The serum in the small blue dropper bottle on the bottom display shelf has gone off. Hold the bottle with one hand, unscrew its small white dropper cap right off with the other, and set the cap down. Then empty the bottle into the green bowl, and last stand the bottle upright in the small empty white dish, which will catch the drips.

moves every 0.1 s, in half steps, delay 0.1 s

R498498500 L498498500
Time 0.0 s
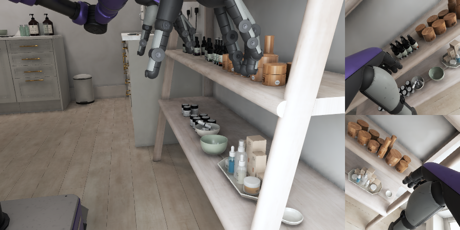C517 R513520408500600500598500518168t526482716i537682718m507683719r478684713l451681680e423474295 L492519547500600500402500482168t526519716i537318718m507317719r478316713l451319680e397485640

hold
Ri501500500m501500500r500482502l500496502
Ri503500500m502500500r501428488l503461511
Ri504500500m503500500r503398448l510407492
Rm503500500r504417408l513397443
Rr503465422l508437421
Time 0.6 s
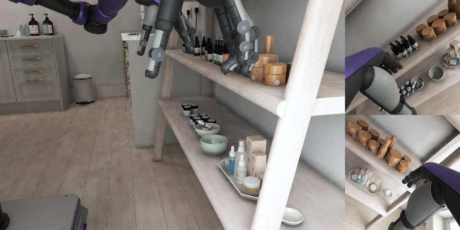C517 R513520408500600500598500518168t526481716i540682718m510683719r480587677l458604683e423474295 L492519547500600500402500482168t526519716i537318718m507317719r478316713l451319680e397485640

Rr501495461l502485441
Rl500501479
Rr501500497l502500496
Rl501500497
Rl501500497 Li502500500m501500500r500518502l500504502
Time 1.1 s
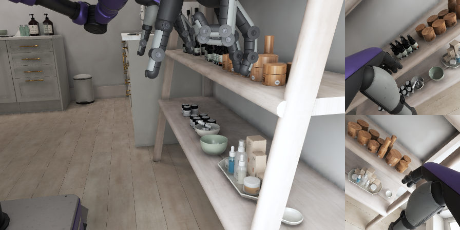C517 R513520408500600500598500518168t526481716i541682718m511683719r483570617l463566609e423474295 L492519547500600500402500482168t526519716i537318718m507317719r478316713l451319680e397485640

Rl501501497 Li503500500m502500500r501572489l503539511
Rl501501498 Li504500500m503500500r503602448l510593492
Rl500501498 Lm503500500r504583408l513604443
Rl500501498 Lr504537427l508563421
Rl500501499 Lr501506467l502515441
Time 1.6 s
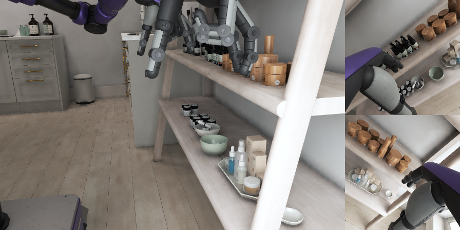C517 R513520408500600500598500518168t526481716i541682718m511683719r483570616l463568605e423474295 L492519547500600500402500482168t526519716i541318718m511317719r482430628l463435631e397485640

Ll500499479
Rt500501500i501498501m500499500 Lt500499500i500502501m500501500r500499492l501498491
R494500499504504502500t500509502i501488501m500491500 L496502498496502500500t500491502i500512501m500509500
R486500498511508507500t500514502i500486501m500488500 L492504497492502499500t500486502i500514501m500512500
R478502499518514512500t500514501i500489500m500488500 L489510495486504500500t500487501i500511500m500512500
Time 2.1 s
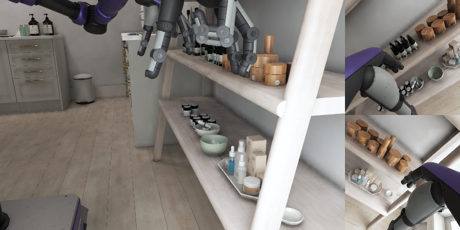C517 R512520408498600502599501516163t526486717i542673720m511677719r483570616l463568604e423474295 L491520547500600498401499483163t526514717i541327720m511323719r483430617l463432605e396485640

R474502499524520517500t500508500i500490499m500488500 L487514493482504498500t500492500i500510499m500512500
R468506502533526522500i500489500m500488500 L485516494480504498500i500511500m500512500
R464506502537532526500i500489500m500488500 L483518492478506499500i500511500m500512500
R464506502540536529500t500503498i500488500m500488500 L485516494478506499500t500497498i500512500m500512500
R466508506542538533500t500510500i500489500m500488500 L485518494478504499500t500490500i500511500m500512500
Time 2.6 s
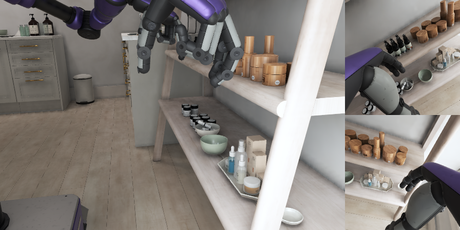C517 R503521411484593533598519494133t526498718i541655720m511657719r483570616l463568604e415475289 L488525543499598481401497489132t526502718i541345720m511343719r483430616l463432604e386492646

R473514509542538533500t500512500i500488500m500488500 L485520496478504499500t500488500i501511500m500512500
R479518513540538533500t500511500i500488500m500488500 L485520494478504499500t500489500i501512500m500512500
R486524514542538535500t500510500i500488500m500488500 L485518494478504501500t500490500i500512500m500512500
R492530517542538535500t500511500i500488500m500488500 L487518493478504501500t500489500i500512500m500512500
R496538519544540535500t500511500i500488500m500488500 L487520492478504499500t500489500i500512500m500512500
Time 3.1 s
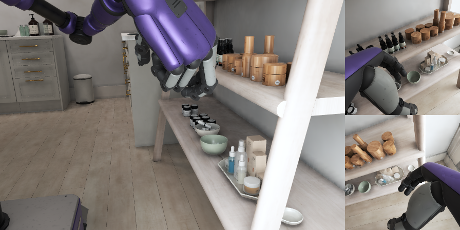C517 R497524418477563574579556476096t527515718i541635720m511637719r483570616l463568604e403477281 L484530540497592462400495495095t526485718i542365720m511363719r483430616l463432604e373498652

R501542524544542535500t500511500i500488500m500488500 L485522492478504499500t500489500i500512500m500512500
R505548526547544537500t500511500i500488500m500488500 L485522494478504499500t500489500i500512500m500512500
R509554527547544539500t500511500i500487500m500488500 L487520493478504499500t500489500i500506500m500511500e463520507
R510560531549544538500t500511500i500487500m500488500 L485522494478502499500t500489500i500505500m500505500
R510560533549548538500t500512500i500494500m500488500 L487522491478502499500t500488500m500503500
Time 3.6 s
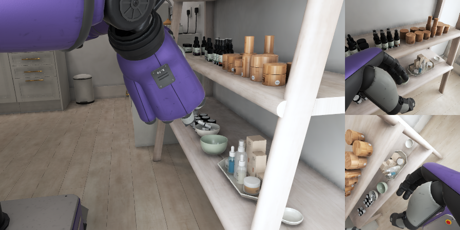C517 R501534427498517599543589485058t527532718i542614720m511617719r483570616l463568604e392485279 L481535537495583444400495502060t526467718i542381720m511382719r483430616l463432604e360504656

R508562535549548540500t500512500i500495500m500495500 L487524492478504501500t500488500
R509562539551548542500t500512500m500496500 L489524491478502501500t500497499i500502499m500503499
R507560541554548544500t500513500 L489526491478502499500t500489497i499507498m500507498r500499496l500499497
R505556544556548546500t500502499i500498499 L489528489478502499500t500497500i500501500m500501500r500499499l500499500
R503550546556548548500t500508497i499495498m500495498r500500497l500500498 L491530489478500499500t500489498i499504499m500503499r500499497l500499498
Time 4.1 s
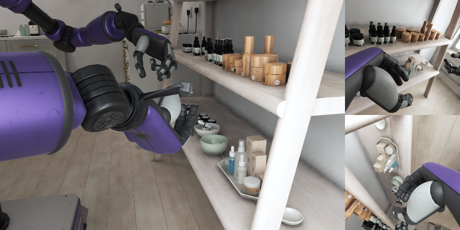C517 R508548436544475586505597525030t527552718i542607720m511608719r483570616l463568604e382507286 L478541533492569428400496508038t527452716i541388718m511388718r483430614l463431603e350509657

R503548546556546548500t499505500i500501500m501500500r499500500l501500500 L494532487480498498500t501483497i499506499m500506498r500500495l501499496
R503534540545536539500t500508499i500498500m500497499r500500499l500500499e510552549 L495526489484498498500t500502501i500497501m500497501r500500502l501501501
R497520529529520525500t501514497i499494499m500494498r500501496l501501496e541506521 L495518493490498499500l500501503
R500508518518510516500t500500501i500501501m500501501r500500501l500500501e572464499 L498512496492498501500t499511503r500500504
R502510514512508517500m500504501e576460497 L498508496494498501500l500500501
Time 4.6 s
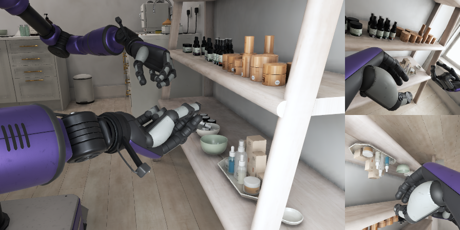C517 R512557443579466550491575565012t527564715i541601718m511602717r483571612l463569601e377524298 L477548529492557418400499509039t527450717i541385719m511385719r483430615l462432604e343516655

R502508514512506517500i501505501e559476507 L498510496496500498500
R500506516514506514500e536500518 L497508494496500498500
R500510514514508514500t500499500e529510523 L495508495494500501500
R505512524523514521500e519532538 L497516492490498499500
R511518539541526535500e518554562 L499528488484498498500
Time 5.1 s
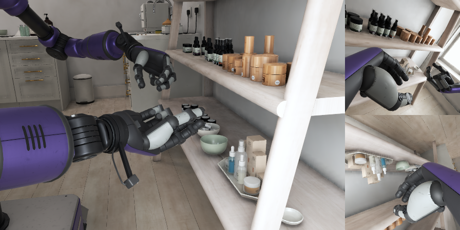C517 R514561446589471536489563577024t526557718i542607719m511607719r483570616l462568605e387519298 L477550528492553415400500509042t526452718i541385720m511384719r483430616l462432604e341519653

R516528548552534546500e518568582 L498540482480498498500
R518530550554536550500 L500540482478498499500
R522528550550536548500 L498540482480498498500
R524528549546532547500 L500540482480496498500
R528530547544528545500 L504542481482494498500
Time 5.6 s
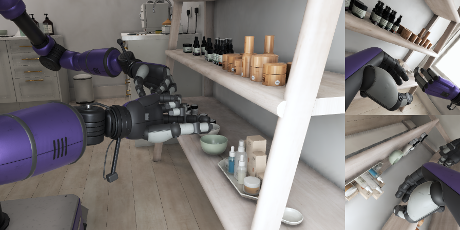C517 R521571456600505497502517599024t526557718i542607719m511607719r483570616l462568605e389536318 L477559523494536407400504508042t526452718i541385720m511384719r483430616l462432604e336532643

R530532545540526546500 L508542479486492500500
R531530543535524544500 L510538479488490499500
R533530538532522545500 L510538481488490499500e499542438
R530528535527520541500 L510538483490490499500
R526524531523516538500e559490555 L512538480490490499500
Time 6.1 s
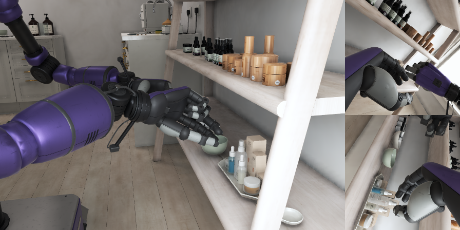C517 R529584465584550480528490595024t526557718i542607719m511607719r483570616l462568605e397544340 L480570518501522403400506500042t526452718i541385720m511384719r483430616l462432604e330546626

R517518528520512534500e554486546 L510534481490490499500
R513512523515510528500e545486539 L508530485492492499500
R508508517511508521500e536488532 L507520489494492499500
R504504516510504515500e527490525 L503514492496494500500
R499500510507502509500 L501508494
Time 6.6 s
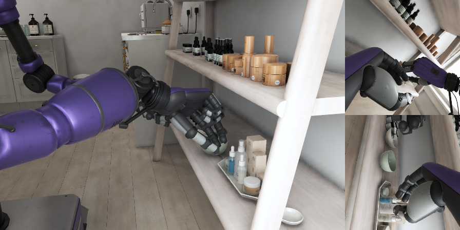C517 R532591472563575480544487589024t526557718i542607719m511607719r483570616l462568605e409542352 L484578514508513401400507493042t526452718i541385720m511384719r483430616l462432604e327555608

L500502498500498500500
R498498500
L498498500
hold
hold
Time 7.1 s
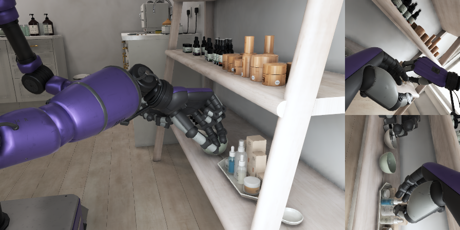C517 R532591473562576481544486589024t526557718i542607719m511607719r483570616l462568605e410542352 L484579514509513401401507492042t526452718i541385720m511384719r483430616l462432604e327555608

hold
R498496498 L496496500
hold
hold
hold
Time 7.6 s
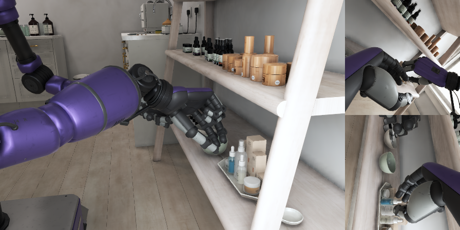C517 R532591473563576481544486589024t526557718i542607719m511607719r483570616l462568605e410542352 L484578514509513401401507492042t526452718i541385720m511384719r483430616l462432604e326555608

R505504507
R514510512
R522516517
R529520521
R534522514
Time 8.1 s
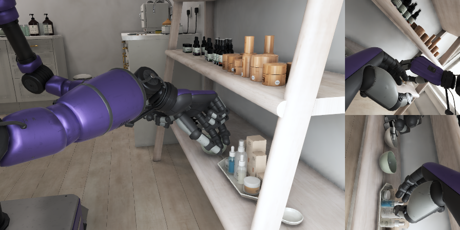C517 R536594476562576481544486589024t526557718i542607719m511607719r483570616l462568605e411542356 L484578514509513401401507492042t526452718i541385720m511384719r483430616l462432604e326555608

R535520506
R530516496
R523510493t500504500i500496500m500496500
R517506492t500505500i500495500
R511504493t500505500i500495500m500496500
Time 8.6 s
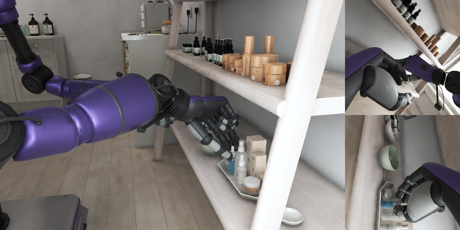C517 R545599476562576481544487589020t527559718i542605720m511605719r483570616l462568605e415541361 L484578514509513401401507492042t526452718i541385720m511384719r483430616l462432604e326555608

Rt500505500i500494500m500496500
R500500498t500499500i500495500m500501500
Ri500494500m500501500
Rt500503499i500499499m500498499
Rt501509498i499498499m500496499r500500498l501500498
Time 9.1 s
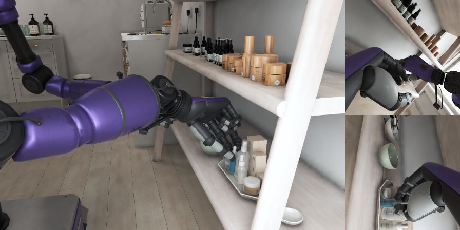C517 R546600476563576481544486589015t526560718i542597720m511604719r483570616l462568605e415540361 L484578514509513401401507492042t526452718i541385720m511384719r483430616l462432604e326555608

Rt501514496i499497498m500494498r500500495l501501495
Rt501510498i499497499m500496499r500500495l502501495
Ri499496498m500495498r500500495l501501496
R498498500t501509498r500501495l501501496
R496490500t501510497i499495499m500494498r500501495l501501496
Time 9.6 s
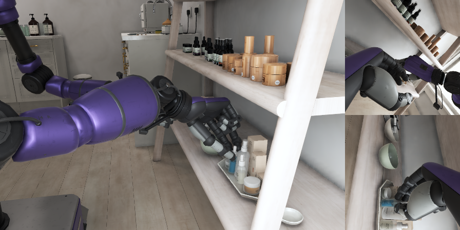C517 R546600476563576481544486589012t526563718i542598719m511603719r483570609l463570599e415540361 L484578514509513401401507492042t526452718i541385720m511384719r483430616l462432604e326555608

R492482503t501511497i499495499r500501495l500501496
R486472504m499494497r499501495l500501496
R480470502m499493497r499501495l500501496
R468476500r499501496l500501496
R453482496r500502497l500501497
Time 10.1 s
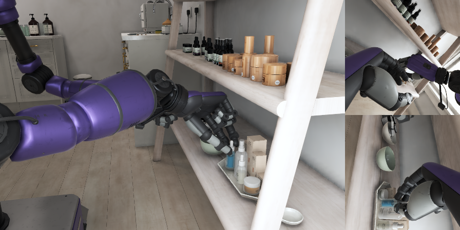C517 R541594476563576482544485589011t527563718i542598720m511602719r482572601l462572591e414541358 L484578514509513401401507492042t526452718i541385720m511384719r483430616l462432604e326555608

R435480496498498500500
R421474497500496498500r500503498l500501499e481504472
R416470502500492498500e482502470
R416466506500490498500e485502472
R419464510500488500500e489498475
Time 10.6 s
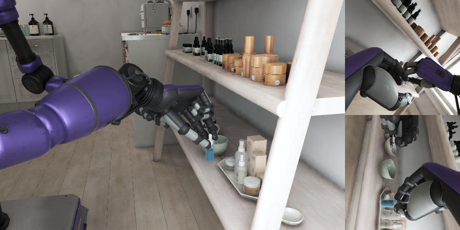C517 R523588476565574486538483591011t527563718i542598720m511602719r483575598l461573589e407543349 L484578514509513401401507492042t526452718i541385720m511384719r483430616l462432604e327555608

R419462510500488500500e493494477
R419460512500488498500
R419462512500488498500
R419462514500486500500
R423462511500488500500
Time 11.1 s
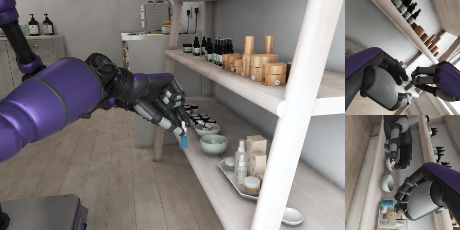C517 R501577479569572496526481595011t527563718i542598720m511602719r483575598l461573589e400542339 L484578514509513401401507492042t526452718i541385720m511384719r483430616l462432604e327555608

R433468510500490500500
R447476508500492500500
R463480507500494500500
R472486505500496500500 L499500494
R484492504 L504504463
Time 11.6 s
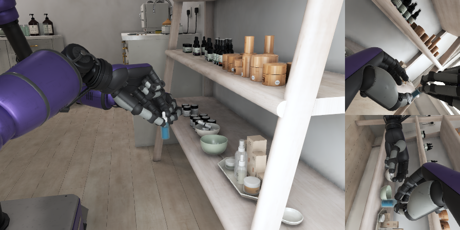C517 R487570482570571502517480596011t527563718i542598720m511602719r483575598l461573589e396542333 L484578514509513401401507492042t526452718i541385720m511384719r483430616l462432604e327555608

L508508433
L509506426
R498498500500498502500 L507502443
L503500471
hold
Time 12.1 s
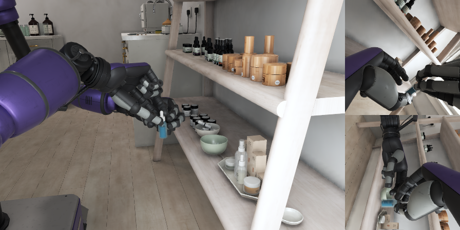C517 R486570482569572503517480597011t527563718i542598720m511602719r483575598l461573589e397541333 L486580498508513401401507492042t526452718i541385720m511384719r483430616l462432604e330558599

hold
hold
L500498498
L500498496t500498500i500501500l501500500
L503502488497500504500m500502500e523498491
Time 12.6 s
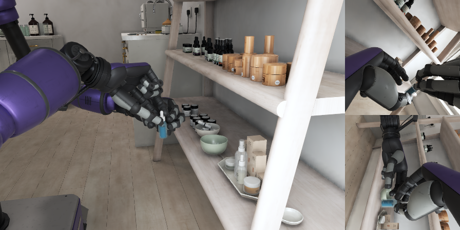C517 R486570482569572503517480597011t527563718i542598720m511602719r483575598l461573589e397541333 L486580498509513401401507492042t526452718i541385720m511384719r483430616l462432604e330558599

L505506477495500507500e528500485
L506508463493500507500e531504470
L504506453493500507500
R498498498500500498500 L505504455
L504502465500498502500t500495500i500504500m500504500
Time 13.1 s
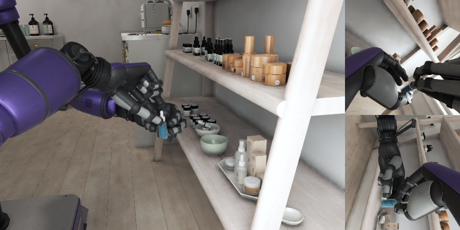C517 R486570482569572503517480597011t527563718i542598720m511602719r483575598l461573589e397541333 L488582489507507401400501493039t526450718i541385720m511386719r483430616l463432604e334559595

R498498500 L501500476t500494500i500505500m500505500
L498500482t500494500i500505500m500505500
Lt500495500i500505500m500505500
Lt500499500i500505500m501500500
Li500506500
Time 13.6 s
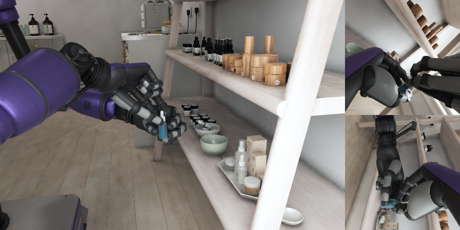C517 R486570482570572503516480597011t526563718i542598720m511603719r483575598l461573589e396541333 L488583484508508401400500492026t527444718i541392720m511392720r483430616l463432604e335560591

Lt500492498i500503499m500504499r500500499
Lt501480494i499507497m499510497r500499495l500499496
Lt502470490i498512495m499514495r500500495l501499495
Lt503469490i497514495m499514494r500500495
Lr500500495l501499496
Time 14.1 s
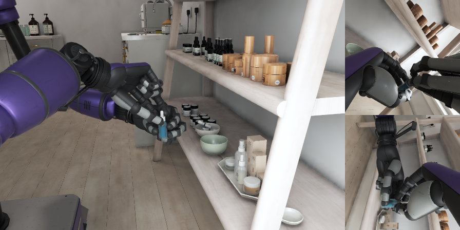C517 R486570482570572503516480597011t527564718i542598720m511603719r483575598l461573589e396541333 L488583484508508401400500492023t526442717i542393719m511392719r483429611l463431600e335560592

Rt500508498i499496499m500495498 Lr500499495l501499496
R498498500500500502500t500503499i500499499m500498499 Lr500499495l501499496
Rt500499500i500501500m500501500 Lr499499495l500499496
R498496500498500504500t500498500i500502500m500502500
R498496500498500504500t500497500i500503500m500503500 Lr499499495l500499496
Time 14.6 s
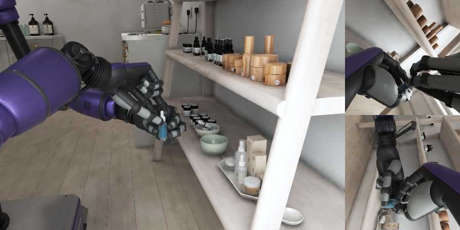C517 R486570482569572503517480597014t526562718i542599720m511604720r483575598l461573589e397541333 L488583484508508401400500492023t526442718i541394719m511393719r483429603l463429593e335560592

R500494500499500508500t500496500i500504500m500504500
R502496500499502512500t500496500i500507500r500500505l501496504 Li498515495r500498497l500499497
R506492501498508520500i500505500m500501500r500498506l500498504
R508490503499514526500m500499500r500496512l501497509 Lm499514494r500497498l500499499
R509488507502524532500r499499507l501499506e546500563
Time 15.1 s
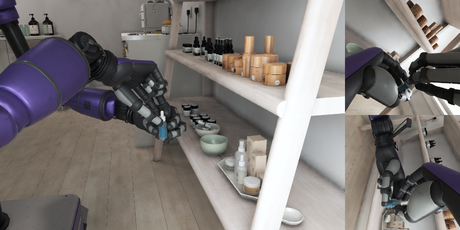C517 R486569482559581500523484596024t526557718i542606720m511608720r483573604l461571593e403539336 L488583484508508401400500492023t526442718i541394719m511393719r483427599l461427589e335560592

R509490505502536536500r499500506
R511490507506548536500r500500504l501500503
R511490507510558533500r500498505l501500503
R510496503512568531500r500500503l501500503
R510496501515572526500r500499502l501500503
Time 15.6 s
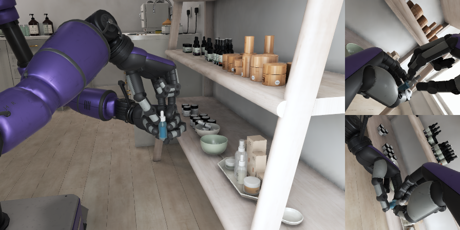C517 R487568483525596490564491576024t526557718i542607720m511607720r482571614l462569601e408544356 L488583484508508401400500492023t526442718i541394719m511393719r483425598l461427589e335560592

R506498499514570518500e481526593
R503500496514564512500t500505500i500495500m500495500l501499502e505506560
R502500498509550507500t500506500m500494500e514496535
R504498498504532502500i500494500m500494500e517490520
R500498500500514500500t500505500i500494500m500494500
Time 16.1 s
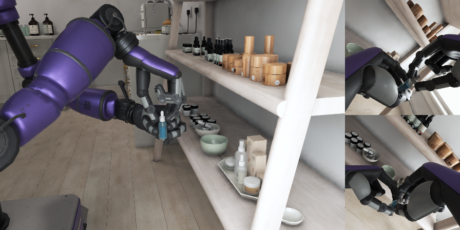C517 R488569483503600498596498527014t526562718i542602720m511602720r483570616l463568604e404550376 L488583484508508401400500492023t526442718i541394719m511393719r483425598l461427589e335560592

R498500500498504500500t500500499i500494500m500499500
Rt500502499i499499499m500498499
Rt501513496i498495498m500494497r500501497l500500498
R498498498t502524493i497491496m499489495r500500495l501500495
R498498498500498498500r500500495l501501495
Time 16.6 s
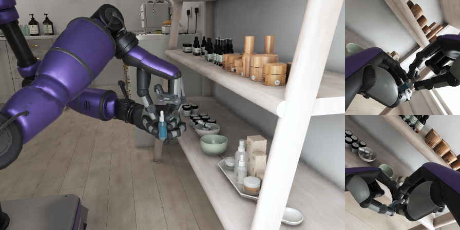C517 R488569483503600498597498523010t526564717i541599719m511599720r483570614l463568603e405549377 L488583484508508401400500492023t526442718i541394719m511393719r483425598l461427589e335560591

R498498498500492498500i498490496m499489495r500500495l502501496 L500498500500502500500
R500498498500486500500r500501495l501501496 L500498500500504500500
R500498500500480502500t502521493i498489496m500489495r500501495l501501496 L500498500500506500500
R500498500500476500500t502524492i498488496m500488495r500501495l500501496e522484469 L500498500502508500500
R500496498500470500500t502527490i497486495m500487494r500501495l500501496 L500496500502508500500
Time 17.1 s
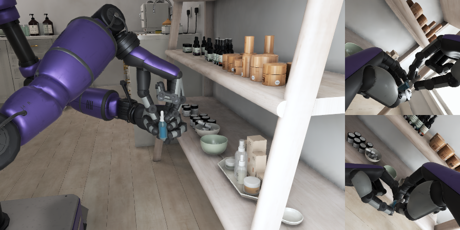C517 R488569483503600497593498535008t527565717i542599719m510598719r483571606l463570595e406548373 L489583484505508400400500495023t526442718i541394719m511393719r483425598l461427589e337559592

R500496498500464502500t501529490i497485495r499501495l500501496 L500496500502510500500
R498496498502460502500r499501496l500501496 L502498500500510500500
R500498500502458502500t498528489r499502497l500501497 L502498500500512500500
R500498498502456502500l500502498 L502498498502514500500
R500496498502454502500t495527489i496483493m499490495r500503499 L504496500504514500500
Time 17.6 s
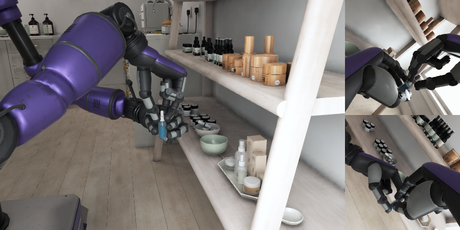C517 R488569482504600496575500567006t532566717i543600720m511595718r482572599l462572590e413542362 L489583484495507400400500505023t527443718i541394719m511394718r483425598l461427589e343557593

R498496498502450502500 L502496498504514498500
R498496500502446504500t492525490i496482493r499502499 L502498498502514498500
R500496500502442504500 L504500498502516500500t502468489i498513496m500512495
R502496498502438504500t489524491m501493496 L506498501504518500500
R500494498502436504500 L504496503504520500500t500468489i499510497m500510497
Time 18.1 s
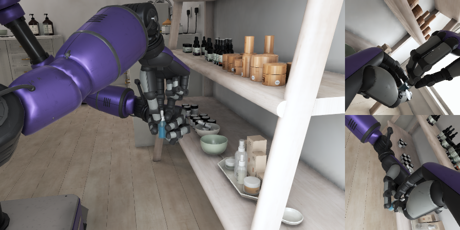C517 R488569482504600496531503595002t536569716i543601720m509593717r482575598l461574589e422532352 L489583484482508402402501519021t528444718i540397718m511395717r483425598l461427589e354554592

R500494498500434504500t486522492i495480493 L504496503502520500500
R500494498500432504500 L506498503502520500500
R500494498500432504500t483519492i494478492m500497499 L508500501504520500500
R498494498498434504500t481519492 L506500501504520502500
R498494500497438504500 L504498502504518502500
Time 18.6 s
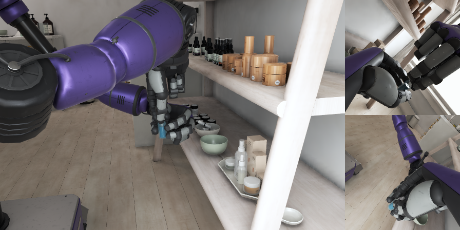C517 R489569482504600498467503594000t535571716i543602720m510593717r482575598l461574589e436520356 L489583484465509407407502536022t525443718i541396719m512393718r483425598l461427589e368548590

R498494502497446504500t497523491i495482494m501491495e549456569 L504498502502516500500
R498494500496458502500i496487495m501485492 L504496502502512500500
R498494500496478500500t508524491i497491497 Lt504468489
L502498504504502502500
R496496498498502500500i496488495m500484493
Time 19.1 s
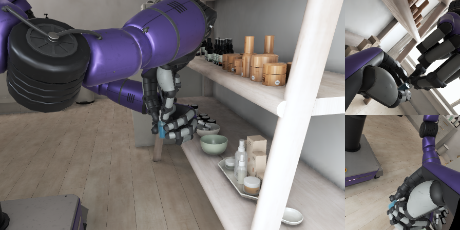C517 R489569483503600498433504574004t531569716i543600720m510598719r482575598l461574589e446511369 L489582484454510412411501546022t525443718i541396719m512393718r483425598l461427589e380542587

hold
R494498501t500519493i497489496m500490495 Lt504470490
R492496503494504497500t499506498i499496499m500497499l501500500 L500500504t503473491i498510497m499511497r499499499
R493496505489506493500t499499500i500501500m500502500l500500501 Lt503474492i498509497m499510497
R493494505491504493500t499498500i500502500m500503500l500500501 Lt503475492i498508497
